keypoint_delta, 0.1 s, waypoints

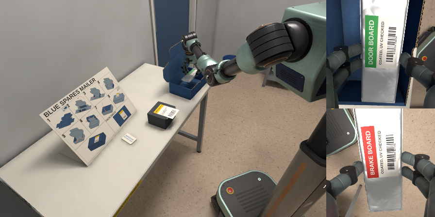R 706 606 1011, -18 98 1, 8 0 100, 51, tips 0 -32 145, 12 36 147, -12 36 146. L 145 637 1093, 10 99 13, 82 -1 -58, 51, tips 0 35 145, 12 -33 146, -12 -33 146. Base. Camera 750, -4 64 76, 100 6 0

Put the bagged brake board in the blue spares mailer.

R513499525514500508488499478t500525492i500474493m500484498 L485587506488499515511498496t500474493i500521495m500522494 B500500499
